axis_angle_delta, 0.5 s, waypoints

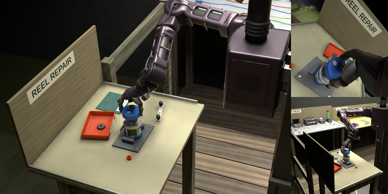R 472 -1 128, 0 0 -100, 100 1 0, 63, tips 12 4 104, 21 79 105, 6 79 105, -9 36 47, -18 35 43. Base. Camera -99 1067 1075, 35 -73 -59, -92 -39 -6

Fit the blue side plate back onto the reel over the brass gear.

position: 0.0 -0.1 -0.9; rotation: 0.30 0.71 -0.64 0.5; gripper: 4.8; thumb: 0.2 2.2 -0.2; index: -0.2 -1.1 0.0; middle: 0.0 -1.2 -0.1; ring: 0.1 -0.1 0.0; little: 0.0 0.0 0.0
base: 0.1 0.0 0.0
